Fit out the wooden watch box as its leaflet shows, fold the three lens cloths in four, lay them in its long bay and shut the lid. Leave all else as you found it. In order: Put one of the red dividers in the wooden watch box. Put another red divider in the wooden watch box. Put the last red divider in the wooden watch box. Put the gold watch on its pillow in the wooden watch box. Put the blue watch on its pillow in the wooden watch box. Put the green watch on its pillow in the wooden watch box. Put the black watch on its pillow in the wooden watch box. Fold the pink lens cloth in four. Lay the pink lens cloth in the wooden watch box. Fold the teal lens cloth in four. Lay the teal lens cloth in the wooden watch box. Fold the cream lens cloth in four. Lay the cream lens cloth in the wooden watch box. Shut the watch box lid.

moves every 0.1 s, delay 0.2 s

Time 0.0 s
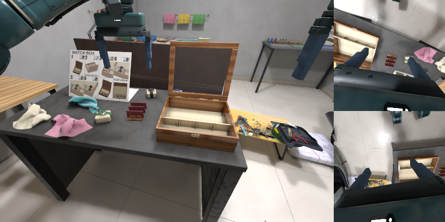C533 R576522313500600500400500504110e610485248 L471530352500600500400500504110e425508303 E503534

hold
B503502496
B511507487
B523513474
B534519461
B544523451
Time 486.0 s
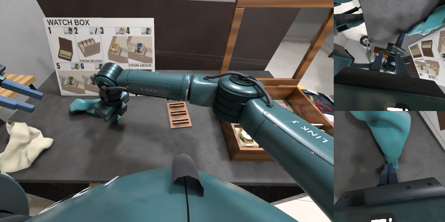C548 R450604333473595514547500588002e536549304 L419562311576564509488500599033e368549235 E506549

R502476498
R503476498
R502475498
R502476498
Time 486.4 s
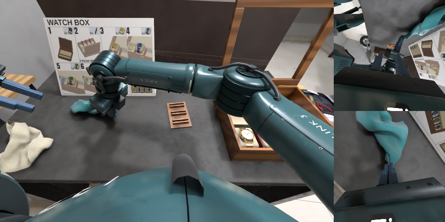C548 R451595333473595514547500588002e538544305 L419562311576564509488500599033e368549235 E506549

R502475498
R504475497500499500500
R505474497
R507474497500498500500
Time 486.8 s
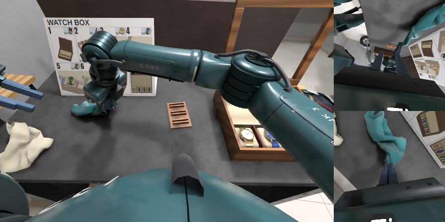C548 R452584332473595514547500588002e539538306 L419562311576564509488500599033e368549235 E506549

R508473497500497500500
R509473497500497500500
R508472497499497500500
R509473497499497499500
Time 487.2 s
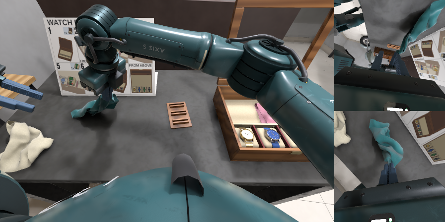C548 R455573330472595514544500590002e542533306 L419562311576564509488500599033e368549235 E506549

R509472497500497499500
R509472496500497500500
R509472496500497500500
R509473497500496500500
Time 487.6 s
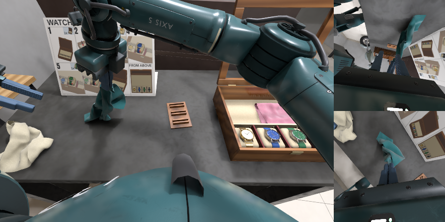C548 R458561329472595512540500592002e544527306 L419562311576564509488500599033e368549235 E506549

R509474497500496500500
R509474497499497500500
R510475497499497499500
R510476497500496498500
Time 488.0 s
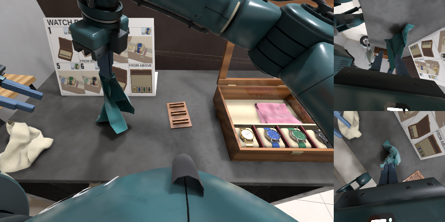C548 R462549327471595511535500594002e547521306 L419562311576564509488500599033e368549235 E506549

R511477497500496498500
R511478498499497498500
R511478498499497498500
R511478497499496498500e505480494
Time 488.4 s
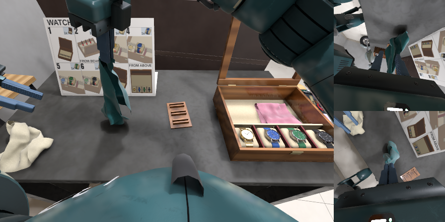C548 R467538326472596509530500595002e548515305 L419562311576564509488500599033e368549235 E506549

R511477497500496498500
R511478498500497499500e506480493
R510480498499497499500e504482493
R509482498499497498500e502485493
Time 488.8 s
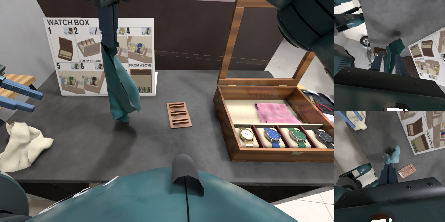C548 R471529325475597507525500597002e550508303 L419562311576564509488500599033e368549235 E506549

R507486499
R505490499500498499500
hold
hold
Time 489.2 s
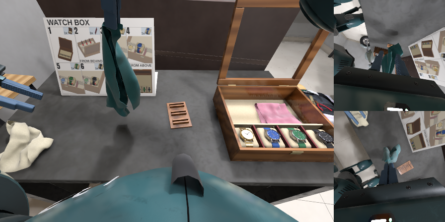C548 R475521324476597505522500598002e551502300 L419562311576564509488500599033e368549235 E506549

R500500500
hold
hold
hold
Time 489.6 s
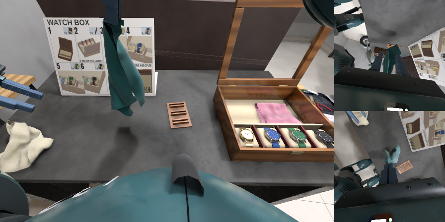C548 R476519324477597505521500598002e551501300 L419562311576564509488500599033e368549235 E506549

hold
hold
hold
hold
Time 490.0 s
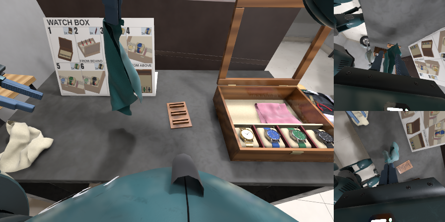C548 R476519324477597505521500598002e551501300 L419562311576564509488500599033e368549235 E506549

hold
hold
hold
hold
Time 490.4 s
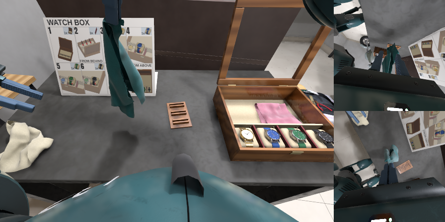C548 R476519324477597505521500598002e551501300 L419562311576564509488500599033e368549235 E506549

hold
hold
hold
hold
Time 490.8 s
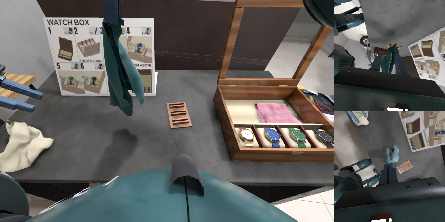C548 R476519324477597505521500598002e551501300 L419562311576564509488500599033e368549235 E506549

hold
hold
hold
hold
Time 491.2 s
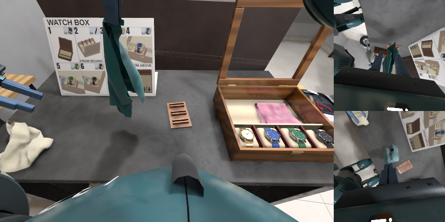C548 R476519324477597505521500598002e551501300 L419562311576564509488500599033e368549235 E506549

hold
hold
hold
hold
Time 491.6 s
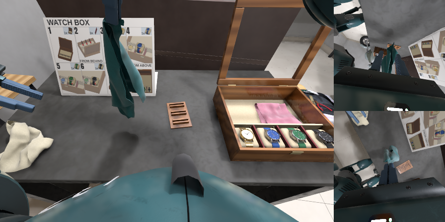C548 R476519324477597505521500598002e551501300 L419562311576564509488500599033e368549235 E506549

hold
hold
hold
hold
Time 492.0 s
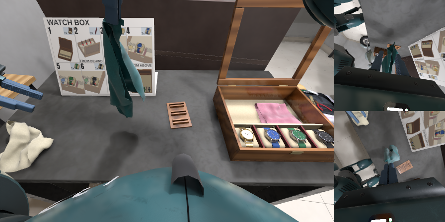C548 R476519324477597505521500598002e551501300 L419562311576564509488500599033e368549235 E506549

hold
hold
hold
hold
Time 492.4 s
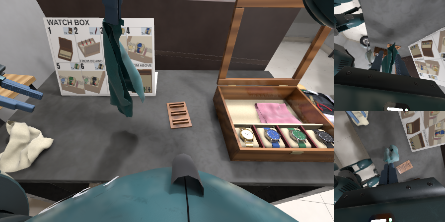C548 R476519324477597505521500598002e551501300 L419562311576564509488500599033e368549235 E506549

hold
hold
hold
hold
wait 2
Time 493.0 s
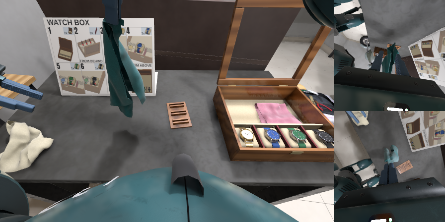C548 R476519324477597505521500598002e551501300 L419562311576564509488500599033e368549235 E506549

hold
hold
hold
hold
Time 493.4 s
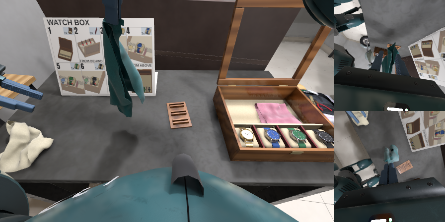C548 R476519324477597505521500598002e551501300 L419562311576564509488500599033e368549235 E506549

hold
hold
hold
hold
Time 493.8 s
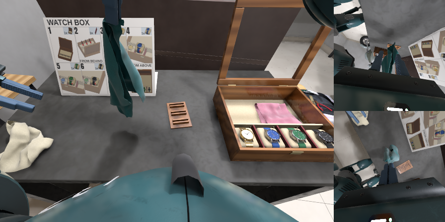C548 R476519324477597505521500598002e551501300 L419562311576564509488500599033e368549235 E506549

hold
hold
hold
R500500500499504501500 L502499501500499500500
R500500500498508501500 L504499501500499499500
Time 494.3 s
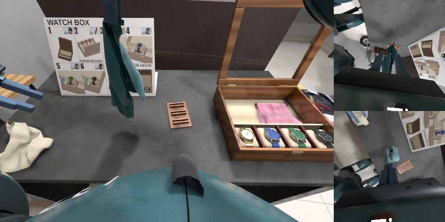C548 R476519324477597505521500598002e551501300 L419562311576564509488500599033e368549235 E506549

R500500500497511501500 L507498501500498499500
R500500500496514501500 L508498502500497498500
R500500500496516502500 L509498502501497498500
R500500500496516502500 L509498502501497498500
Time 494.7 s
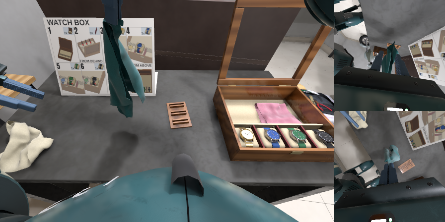C548 R476519324476597504530503595002e552501300 L421561311576564511486500599033e368549235 E506549

R500500500496516501500 L509497502500497499500
R500500500496516501500 L508497503500497499500
R500500500497516502500 L508498502500497498500
R500500500497516502500 L509498502500497498503
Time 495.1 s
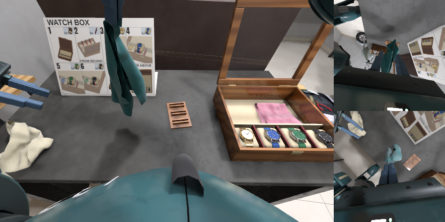C548 R476519324475597504552510585002e552500300 L425560313577562515482499598033e368549235 E506549

R500499500496516502500 L509498502500497498500
R500500500496516502500 L508498503501497499496
R500500500496516501500 L508498503501496499500
R500500500496516501500 L509497502500497498500
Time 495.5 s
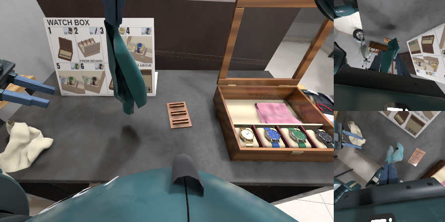C548 R476519324473596505570516570002e554500299 L428559314578560518478500597036e368549234 E506549

R500500500496516501500 L509497502500497498500
R500500500496516501500 L508498502500497499500
R500500500495516501500 L508498502501497499500
R500500500495516501500 L508497502501497498500e501504501
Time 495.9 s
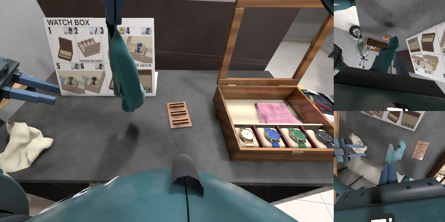C548 R476520324473596505584521550002e554499299 L432558315578558522473500596032e368549234 E506549

R500500500496516501500 L509497502501497498500
R500500500496516501500 L509498502501497498500
R500500500496516501500 L508498502500497499500
R500500500496516501500 L508498502500497499500
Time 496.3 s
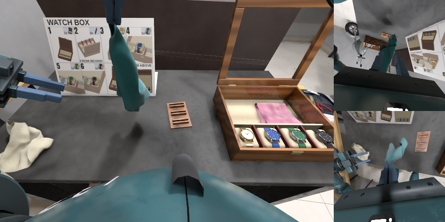C548 R476519324473596505593525527002e555498299 L436557316578556526469499595032e369550234 E506549

R500500500496516501500 L508497503500497499500
R500500500495516501500 L509497502501497498500
R500500500495515501500 L509498502501497498500
R500500500496516501500 L508498502
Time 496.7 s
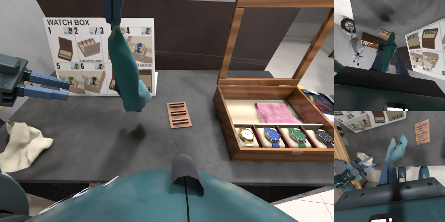C548 R476519324473596506596527502002e555497298 L439556317578555530464500593032e368549235 E506549

R500500500496516501500 L508498502500498499500
R500500500496516501500 L508497503501497498500
R500500500496516501500 L508497503501497498500
R500500500496516501500 L508498502501497499500
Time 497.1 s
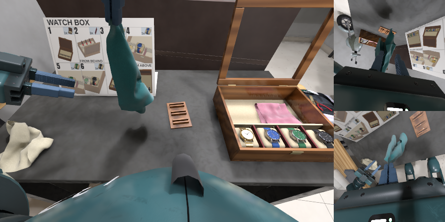C548 R476520324473596505593528478002e555496298 L443555318578553533461500592032e368548235 E506549

R500499500495516501500 L508498502501497499500
R500499500495516501500 L508497502
R500500500496515500500 L508498502500498499500
R500501500496515500500 L508498502501497498500
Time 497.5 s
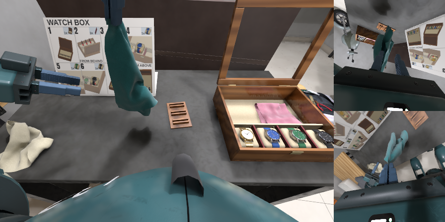C548 R476519324473596505585527454002e555495297 L446554319578551538457499590032e368547236 E506549

R500500500496516501500 L508498502501497498500
R500500500496516501500 L508498502501498499500
R500500500496515501500 L508498502500498499500
R500500500496513501500 L506498501500498499500
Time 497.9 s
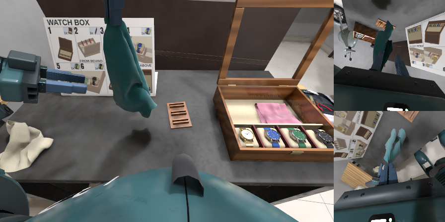C548 R476520324473596505572524434002e555494296 L450553320577549541453499588032e368546237 E506549

R500500500497510501500 L505498501501498499500
R500500500498507501500 L504499501
R500500500499504500500
hold
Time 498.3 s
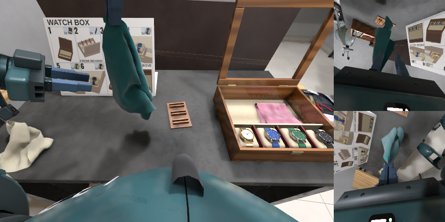C548 R476519324473596505557520421002e556493296 L453552320577547544451499587032e368545238 E506549

hold
hold
hold
hold
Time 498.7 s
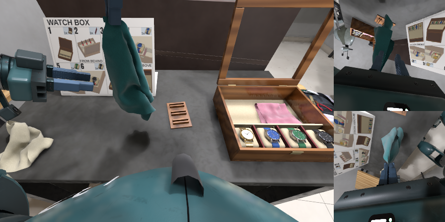C548 R476519324473596505555520419002e555493296 L453552321577547544451499587032e368545238 E506549

hold
hold
hold
hold
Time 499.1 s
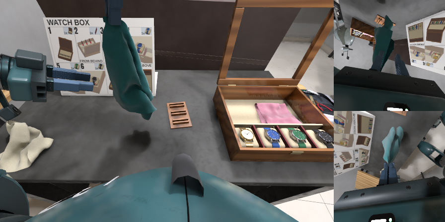C548 R476519324473596505555520419002e555493296 L453552321577547544451499587032e368545238 E506549

hold
hold
hold
hold
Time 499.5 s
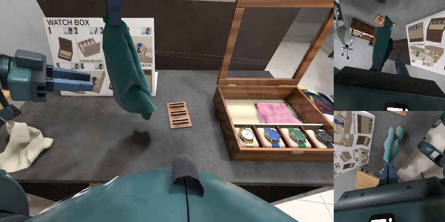C548 R476519324473596505555520419002e555493296 L453552321577547544451499587032e368545238 E506549

hold
hold
hold
hold
hold
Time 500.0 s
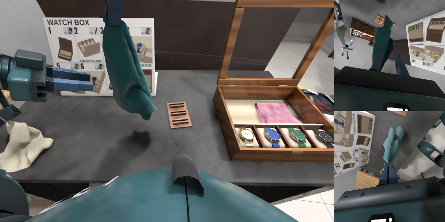C548 R476519324473596505555520419002e555493296 L453552321577547544451499587032e368545238 E506549

hold
hold
hold
hold
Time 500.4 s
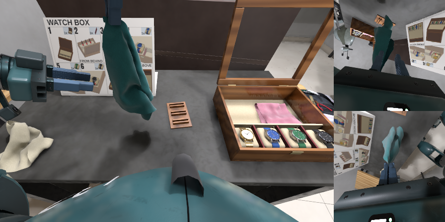C548 R476519324473596505555520419002e555493296 L453552321577547544451499587032e368545238 E506549

hold
hold
hold
hold
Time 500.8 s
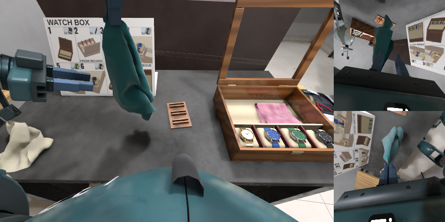C548 R476519324473596505555520419002e555493296 L453552321577547544451499587032e368545238 E506549

hold
hold
hold
hold
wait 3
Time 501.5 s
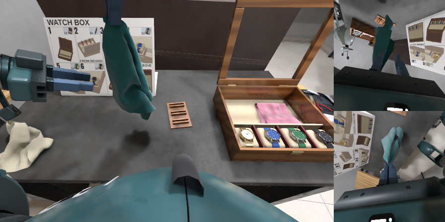C548 R476519324473596505555520419002e555493296 L453552321577547544451499587032e368545238 E506549

hold
hold
hold
hold
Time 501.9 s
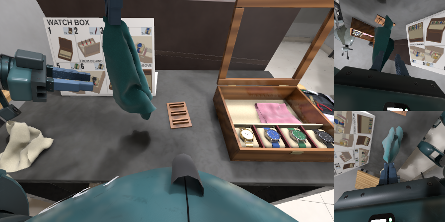C548 R476519324473596505555520419002e555493296 L453552321577547544451499587032e368545238 E506549

hold
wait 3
L501500503500502500500
L502502507500505500500
L504503510500507500500
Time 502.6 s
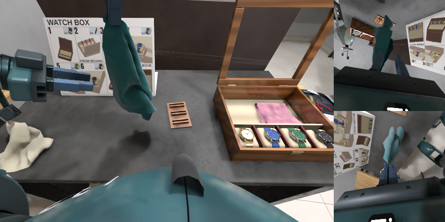C548 R476519324473596505555520419002e555493296 L453552321577547544451499587032e368545238 E506549

L504504511500509500500
L504504512500510500500
L504504513500511500500
L505504513500510500500
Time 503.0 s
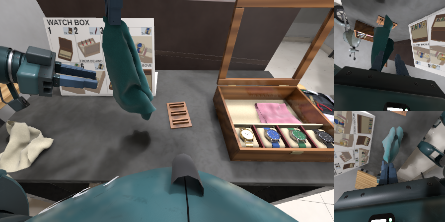C548 R476519324473596505555520419002e555493296 L455554325581547535461499592032e367541244 E506549

L505504512500510500500
L504504512500510500500
L504504512500510500500
L503503509500508500500
